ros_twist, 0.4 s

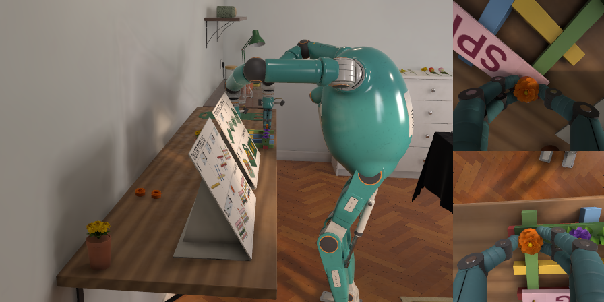R 436 -162 39, 0 -2 -100, -26 97 -2, 20, tips 0 -19 144, 12 18 145, -12 19 145. L 510 143 40, 0 -1 -100, -79 61 0, 20, tips 0 18 144, 12 -19 146, -12 -18 145. Base. Camera -226 2183 582, 34 -90 -27, -94 -35 1

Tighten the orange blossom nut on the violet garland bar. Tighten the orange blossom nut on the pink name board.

right_twist: {linear: {x: 0.000, y: 0.000, z: 0.000}, angular: {x: 0.00, y: 0.00, z: 0.00}}
right_gripper: {position: 0.023}
right_thumb: {thumb_x: 0.000, thumb_y: -0.068, thumb_z: 0.031}
right_index: {index_x: 0.000, index_y: 0.054, index_z: 0.020}
right_middle: {middle_x: 0.000, middle_y: 0.054, middle_z: 0.019}
left_twist: {linear: {x: 0.000, y: -0.001, z: 0.000}, angular: {x: 0.00, y: 0.00, z: 0.00}}
left_gripper: {position: 0.022}
left_thumb: {thumb_x: 0.000, thumb_y: 0.065, thumb_z: 0.030}
left_index: {index_x: 0.000, index_y: -0.053, index_z: 0.018}
left_middle: {middle_x: 0.000, middle_y: -0.054, middle_z: 0.021}
cmd_vel: {linear: {x: 0.000, y: 0.000}, angular: {z: 0.000}}
